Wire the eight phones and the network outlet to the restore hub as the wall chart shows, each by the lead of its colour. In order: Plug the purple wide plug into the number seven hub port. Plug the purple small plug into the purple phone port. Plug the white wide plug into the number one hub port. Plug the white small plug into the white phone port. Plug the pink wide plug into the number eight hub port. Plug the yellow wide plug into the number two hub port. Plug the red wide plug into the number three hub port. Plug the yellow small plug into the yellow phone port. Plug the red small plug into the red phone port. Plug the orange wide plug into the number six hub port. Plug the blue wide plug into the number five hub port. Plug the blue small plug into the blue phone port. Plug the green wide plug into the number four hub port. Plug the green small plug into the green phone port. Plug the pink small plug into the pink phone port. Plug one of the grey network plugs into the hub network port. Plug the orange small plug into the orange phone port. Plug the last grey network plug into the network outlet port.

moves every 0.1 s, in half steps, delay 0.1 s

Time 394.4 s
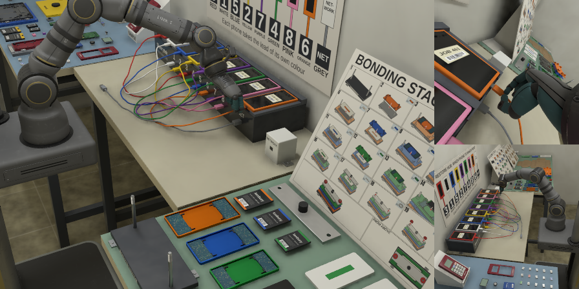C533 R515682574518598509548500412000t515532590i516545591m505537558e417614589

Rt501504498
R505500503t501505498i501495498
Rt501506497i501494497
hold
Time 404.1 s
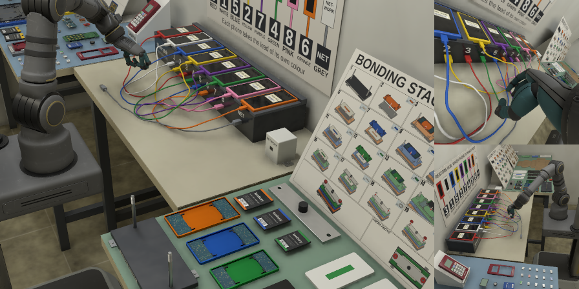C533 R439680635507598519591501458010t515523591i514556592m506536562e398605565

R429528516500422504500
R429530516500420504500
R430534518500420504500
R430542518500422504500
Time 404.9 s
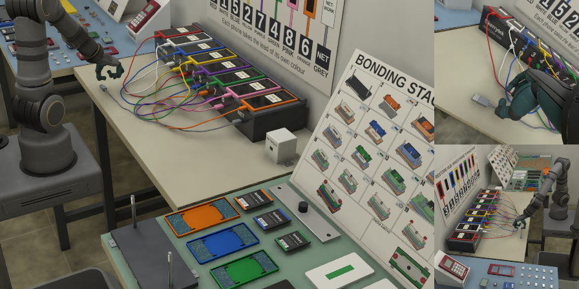C533 R413694641486598516588505547010t515523591i514556592m506536562e392602555

R488518500500484500500
R496506500500494500500
hold
hold
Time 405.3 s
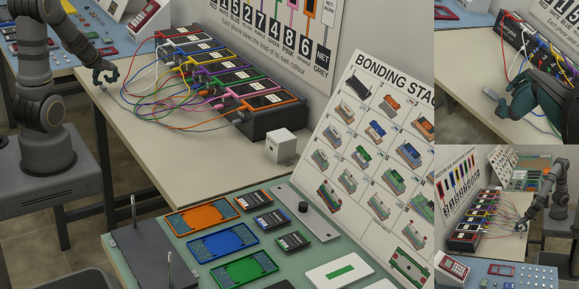C533 R411697641485598515584505554010t515523591i514556592m506536562e392602556

R503498499
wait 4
R504522497500498500500t500501499i500498499
R504542497t500507497i501492497m500500499
R504548497t500501499i500498499m500501500
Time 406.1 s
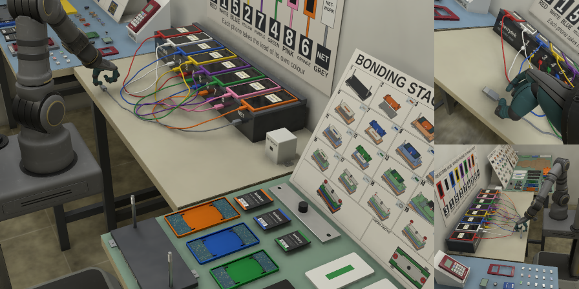C533 R412698641485598515584505554009t515524590i515555591m506536562e393603558

R501534498502498501500t500508497i501493497m500500499
R501520498t500498502i499503502m500500501
hold
R503504499t500496502i499504502
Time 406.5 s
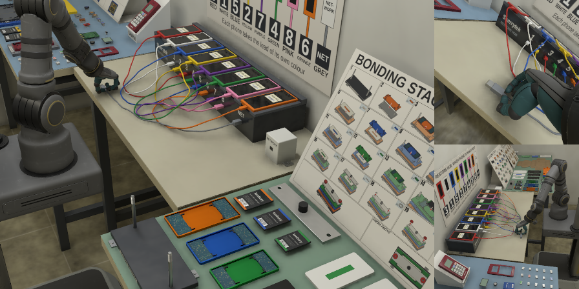C533 R412704641485598515583505555003t515528589i515551590m506536562e395603561

R503504499
Rt500497501i499503502
Ri499504502
Ri499505503
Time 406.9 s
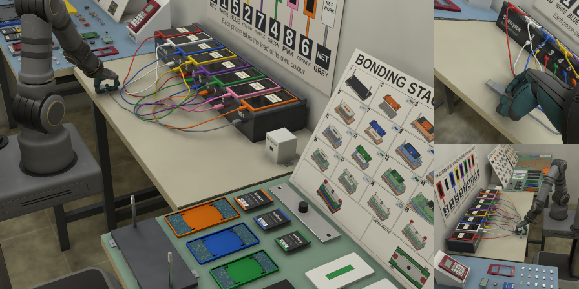C533 R412704641485598515583504555005t515526590i515551590m506536562e395603561

Rt500500501i500501502
R501500498t500503501i500498502
R501496498i500497502
Rt500504500i500496501
Rt500504500i501495500
Ri501495500
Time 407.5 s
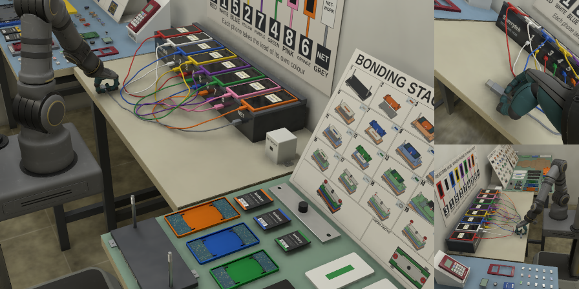C533 R412704641485598515583505555001t515529591i515549592m506536562e394603560

Rt500503500i501495500
Rt500502498i500496498
Rt501511493i502489492m500500498
Rt503519487i504483486m500500497
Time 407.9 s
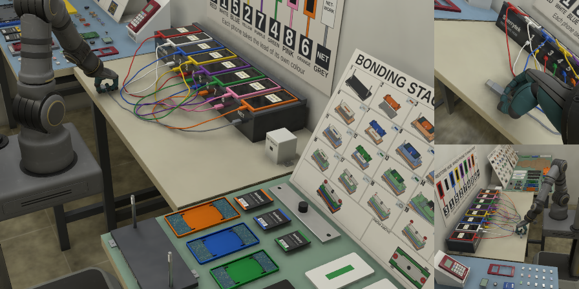C533 R412704641485598515583505555000t515531591i516545592m506536562e394603560

Rt503520487i505482486
Ri504482487m500500497
Ri504483487m500500497
hold
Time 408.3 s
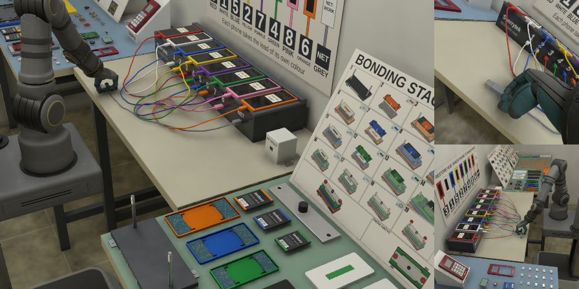C533 R412704641485598515583505555000t515532590i516544591m506536559e394603560

R503498499m500500497
R503494499
R503488499
R505470498m500500498
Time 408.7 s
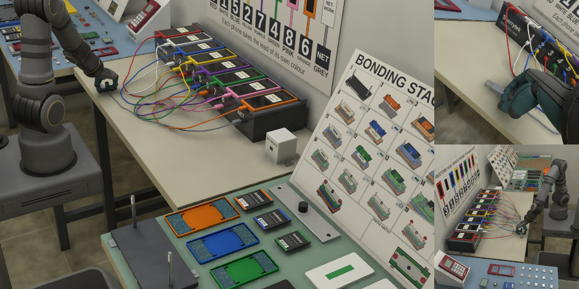C533 R412704641485598515583505555000t515532590i516544591m506536556e394603560

R512452495500504500500
R528444483500520500500
R540446470500538500500m500501499
R552454460500552500500
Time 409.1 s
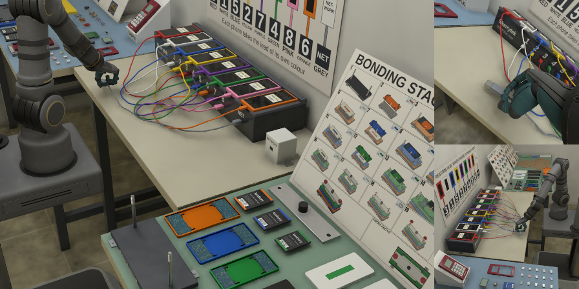C533 R414697640485598516585505552000t515533590i516544591m506536554e392602555

R557462456500558500500
R559466452498560499500
R558470450499562497500
R560472446499562497500
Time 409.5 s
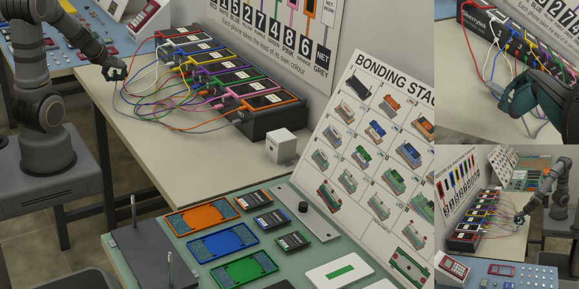C533 R423690633491598520597505523000t515533590i516544591m506537553e390602550

R561474440501562498500
R565478433499562497500
R566480427499562497500
R568484419499562497500
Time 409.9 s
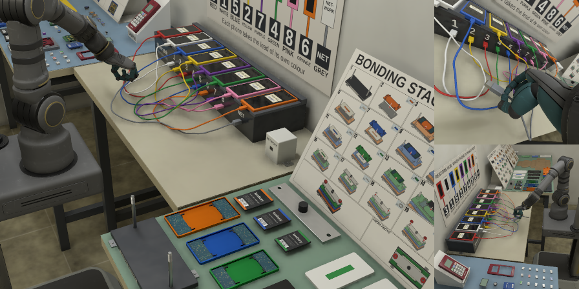C533 R433686624499598522599504486000t515533590i516544591m506537553e389602548

R570488411499560497500
R570492406499558497500
R570494404499556497500
R568494403499552497500
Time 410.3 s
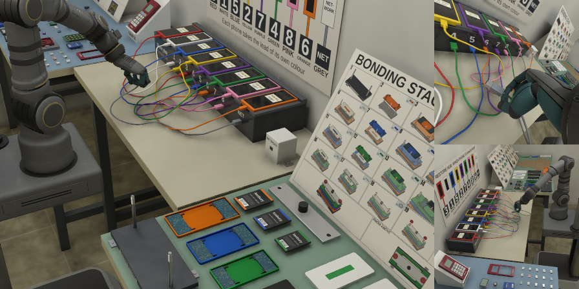C533 R445683609508598520588502452000t515533590i516544591m506537553e389602546

R569496401497546496500
R568498398497540496500
R565500399499534497500
R564502398499528497500
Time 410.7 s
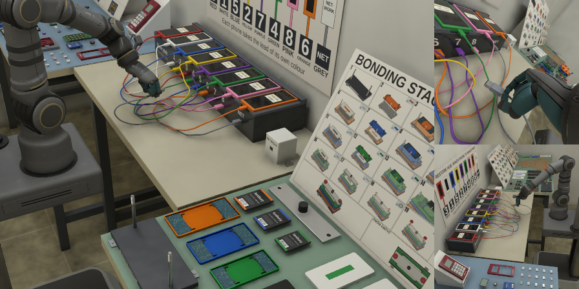C533 R457683592515598516571501429000t515533590i516544591m506537553e389602545

R564504398500522500500
R562506397498518499500
R562506397500514500500
R562508397498514499500
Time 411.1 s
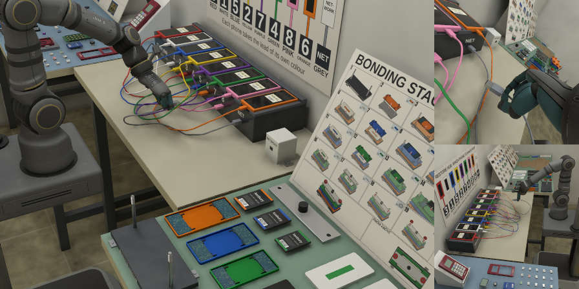C533 R469683573518597514559500419000t515533590i516544591m506537553e389602544

R562508397500512500500
R566508402500512500500
R570510406500510500500
R578514417499510497500
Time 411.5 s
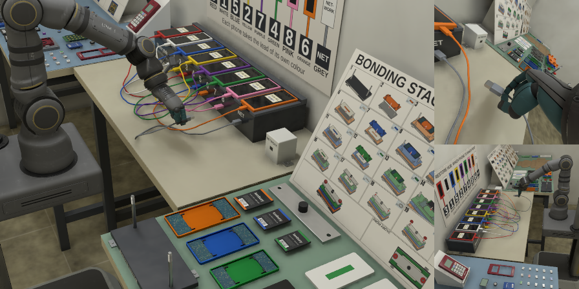C533 R478685558518597512553501415000t515533590i516544591m506537553e391601544

R583518425499508497500
R590520438
R594520447501502498500
R597522458
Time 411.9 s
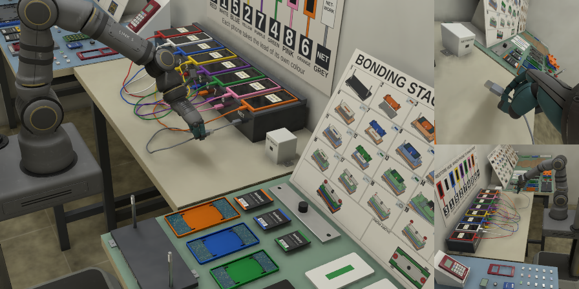C533 R492687544519597512549501413000t515533590i516544591m506537553e402602548

R599524466
R598526472501500498500
R594526479
R585526492503500499500
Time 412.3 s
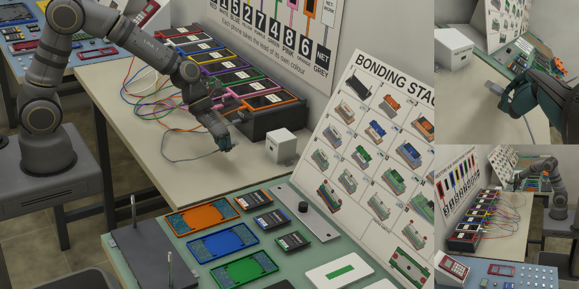C533 R511692537520597512549501413000t515533590i516544591m506537553e420609553

R575524505
R562520516
R549516518
R532510516
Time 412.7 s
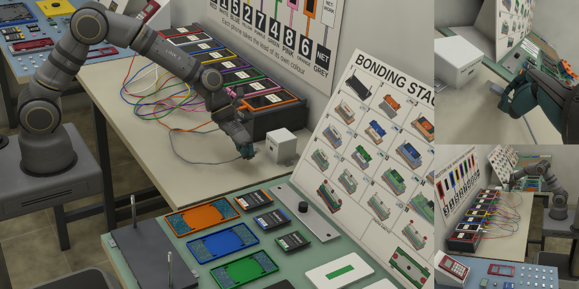C533 R522696537519597513548502413000t515533590i516544591m506537553e428614554

R517506510
R507502504501500498500
hold
hold
